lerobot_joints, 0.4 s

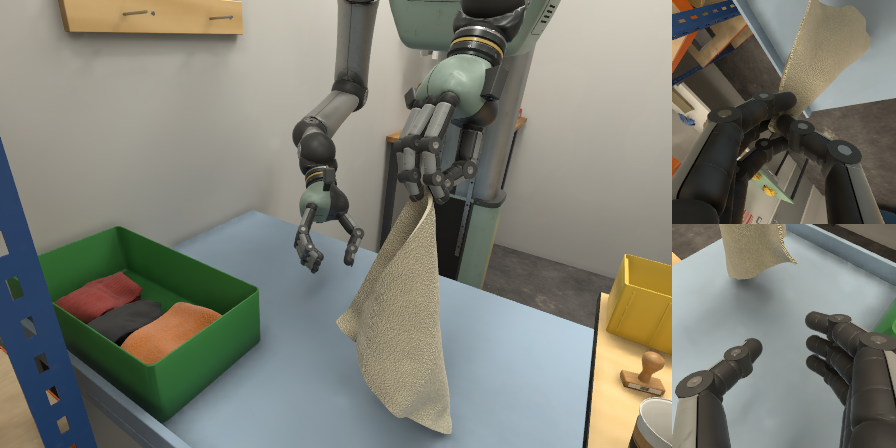R joints -27 14 -10 114 -32 -26 92, 403 -56 140, 58 58 -57, 73 -69 4, 40, tips 0 -30 145, 23 28 147, 0 28 146, -23 28 147. L joints 105 31 -115 129 -72 -31 151, 506 131 347, 52 0 -85, -70 58 -42, 0, tips 0 2 142, 23 1 143, 0 -13 148, -23 2 144. Torso joints 940. Base. Camera 922 271 506, -76 -47 -44, -55 83 5
{"right_j1.pos": -26.8, "right_j2.pos": 14.4, "right_j3.pos": -10.2, "right_j4.pos": 114.4, "right_j5.pos": -32.2, "right_j6.pos": -26.4, "right_j7.pos": 92.2, "right_grip.pos": 32, "right_thumb_x.pos": 0.0, "right_thumb_y.pos": -29.5, "right_thumb_z.pos": 145.1, "right_index_x.pos": 23.0, "right_index_y.pos": 27.7, "right_index_z.pos": 146.7, "right_middle_x.pos": 0.0, "right_middle_y.pos": 28.2, "right_middle_z.pos": 146.3, "right_ring_x.pos": -23.0, "right_ring_y.pos": 28.2, "right_ring_z.pos": 146.8, "left_j1.pos": 105.4, "left_j2.pos": 30.9, "left_j3.pos": -114.5, "left_j4.pos": 129.2, "left_j5.pos": -72.4, "left_j6.pos": -31.2, "left_j7.pos": 151.1, "left_grip.pos": 0, "left_thumb_x.pos": 0.0, "left_thumb_y.pos": 1.9, "left_thumb_z.pos": 142.4, "left_index_x.pos": 23.0, "left_index_y.pos": 1.1, "left_index_z.pos": 143.2, "left_middle_x.pos": 0.0, "left_middle_y.pos": -13.1, "left_middle_z.pos": 148.4, "left_ring_x.pos": -23.0, "left_ring_y.pos": 1.6, "left_ring_z.pos": 143.5, "t1.pos": 939.6, "forward.pos": 0.0, "left.pos": 0.0, "turn_left.pos": 0.0}

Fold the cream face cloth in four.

{"right_j1.pos": -21.1, "right_j2.pos": 17.0, "right_j3.pos": -10.5, "right_j4.pos": 111.0, "right_j5.pos": -38.1, "right_j6.pos": -24.6, "right_j7.pos": 94.2, "right_grip.pos": 32, "right_thumb_x.pos": 0.0, "right_thumb_y.pos": -29.7, "right_thumb_z.pos": 145.0, "right_index_x.pos": 23.0, "right_index_y.pos": 27.8, "right_index_z.pos": 146.6, "right_middle_x.pos": 0.0, "right_middle_y.pos": 28.3, "right_middle_z.pos": 146.2, "right_ring_x.pos": -23.0, "right_ring_y.pos": 28.3, "right_ring_z.pos": 146.7, "left_j1.pos": 105.3, "left_j2.pos": 30.9, "left_j3.pos": -114.5, "left_j4.pos": 129.1, "left_j5.pos": -72.4, "left_j6.pos": -31.2, "left_j7.pos": 151.0, "left_grip.pos": 0, "left_thumb_x.pos": 0.0, "left_thumb_y.pos": -7.3, "left_thumb_z.pos": 137.1, "left_index_x.pos": 23.0, "left_index_y.pos": 0.8, "left_index_z.pos": 143.3, "left_middle_x.pos": 0.0, "left_middle_y.pos": 1.8, "left_middle_z.pos": 143.1, "left_ring_x.pos": -23.0, "left_ring_y.pos": 1.4, "left_ring_z.pos": 143.5, "t1.pos": 939.6, "forward.pos": 0.1, "left.pos": -0.1, "turn_left.pos": 0.0}
